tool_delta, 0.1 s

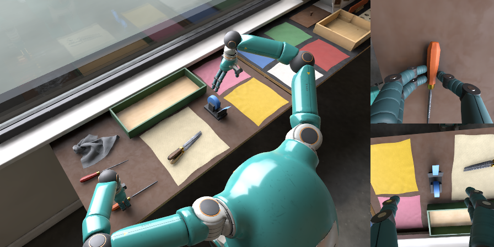R 184 868 911, 0 100 0, -79 0 -61, 126, tips 0 -75 146, 12 74 147, -12 74 147. L -298 1102 402, 1 100 1, -59 0 80, 18, tips 0 17 145, 12 -18 146, -12 -18 146. Base. Camera 1119, -2 80 60, 100 2 0

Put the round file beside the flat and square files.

L500500500500500500483t500492497i500508498m500507498
